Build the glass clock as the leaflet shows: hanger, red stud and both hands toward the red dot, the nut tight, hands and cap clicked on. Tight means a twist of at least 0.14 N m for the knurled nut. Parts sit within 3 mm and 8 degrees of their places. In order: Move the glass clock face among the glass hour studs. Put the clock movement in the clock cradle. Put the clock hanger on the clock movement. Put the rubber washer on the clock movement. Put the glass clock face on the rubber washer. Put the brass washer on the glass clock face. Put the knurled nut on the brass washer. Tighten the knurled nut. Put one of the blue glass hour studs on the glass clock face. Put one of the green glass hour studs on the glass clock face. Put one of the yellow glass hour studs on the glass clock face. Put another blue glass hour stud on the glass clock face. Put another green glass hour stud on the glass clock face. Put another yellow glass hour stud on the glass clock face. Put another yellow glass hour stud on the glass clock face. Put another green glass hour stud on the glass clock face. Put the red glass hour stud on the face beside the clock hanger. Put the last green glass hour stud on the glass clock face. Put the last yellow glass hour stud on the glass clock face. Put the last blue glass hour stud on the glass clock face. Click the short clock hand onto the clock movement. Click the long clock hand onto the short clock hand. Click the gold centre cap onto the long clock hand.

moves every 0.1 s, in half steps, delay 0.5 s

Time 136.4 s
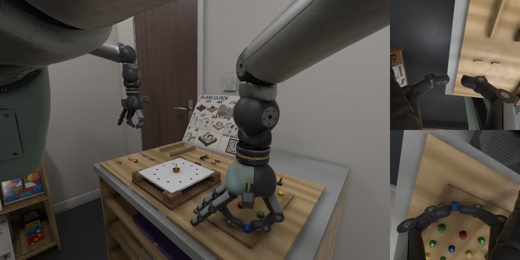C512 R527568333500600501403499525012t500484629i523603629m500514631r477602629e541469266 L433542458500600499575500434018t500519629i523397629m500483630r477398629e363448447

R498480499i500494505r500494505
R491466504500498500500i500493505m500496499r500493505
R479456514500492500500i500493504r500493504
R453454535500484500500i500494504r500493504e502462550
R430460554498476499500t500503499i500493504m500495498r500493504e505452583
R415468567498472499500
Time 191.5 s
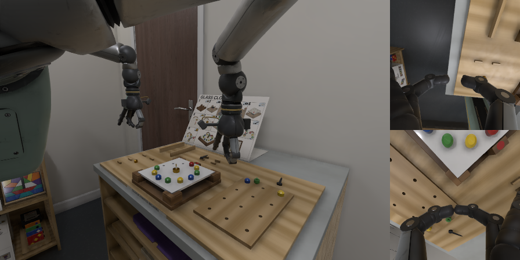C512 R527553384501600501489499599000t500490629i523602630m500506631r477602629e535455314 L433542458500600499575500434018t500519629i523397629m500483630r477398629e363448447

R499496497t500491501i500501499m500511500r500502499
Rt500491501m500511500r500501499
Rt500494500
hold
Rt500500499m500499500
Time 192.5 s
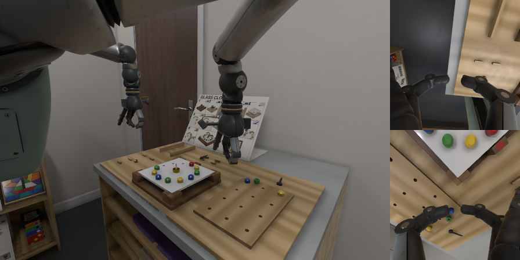C512 R527553385501600501489499599017t500482628i523601630m500517630r477602629e535455314 L433542458500600499575500434018t500519629i523397629m500483630r477398629e362448447

R569530483520536584500
R549530487520530566500
R527532491514518539500
R509522496508510520500
R499508497
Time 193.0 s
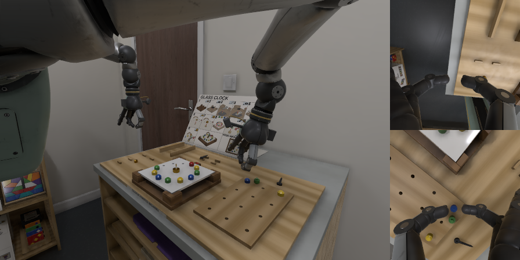C512 R540558383459591511509492599020t500480629i523601630m500518630r477602629e541468307 L433542458500600499575500434018t500519629i523397629m500483630r477398629e362448447

hold
hold
hold
hold
R497498501
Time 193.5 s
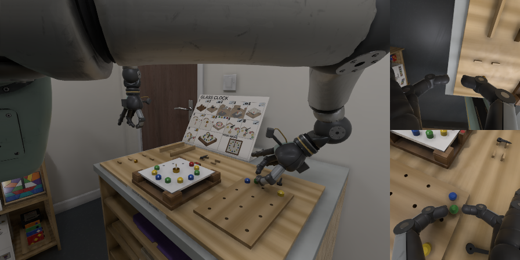C512 R548564381434570528528488595021t500480628i523601630m500519630r477602629e542482308 L433542458500600499575500434018t500519629i523397629m500483630r477398629e362448447

R496498500
R496498500
hold
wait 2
R497502496
R497506496
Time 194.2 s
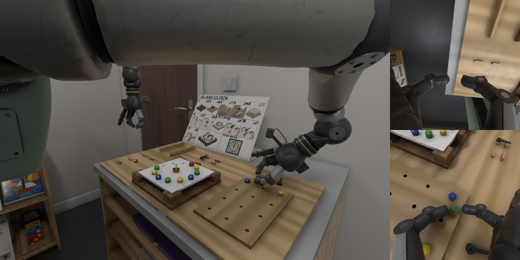C512 R547564381434570528528488595021t500480628i523601630m500519630r477602629e542482308 L433542458500600499575500434018t500519629i523397629m500483630r477398629e362448447

R497508496
R498508499
R498510499
R496510498
R496510498
R497508496
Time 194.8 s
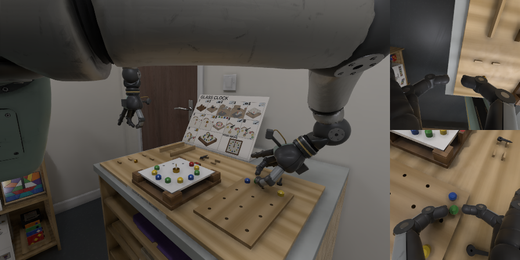C512 R547565381434570528528488595021t500480629i523601630m500519630r477602629e542483309 L433542458500600499575500434018t500519629i523397629m500483630r477398629e362448447

hold
R498498499t500499501
R499498497
hold
hold
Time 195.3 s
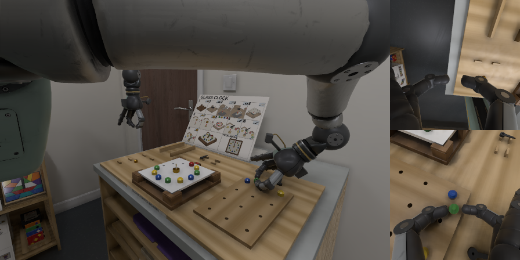C512 R547568381434570528528488595021t500480628i523601630m500519630r477602629e542485309 L433542458500600499575500434018t500519629i523397629m500483630r477398629e362448447

hold
Rt500499501
Rt500502500m500498500
Rt500505500m500495500
hold
Rt500504500m500495500
Rt500499500m500499500
Rt500500499i500499500m500497498r500497502
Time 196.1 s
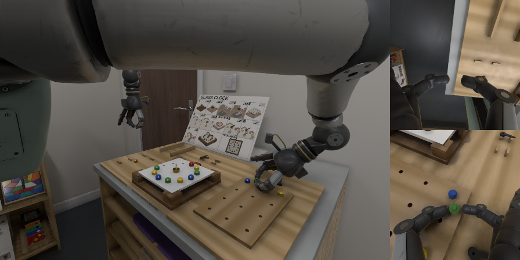C512 R547568381434570528528488595020t500481629i523601630m500518630r477602629e542485309 L433542458500600499575500434018t500519629i523397629m500483630r477398629e362448447

Ri500498502r500495505
Rt500502499i500497502m500497498r500494505
Ri500498501m500497499r500494505
hold
Ri500501499r500496503
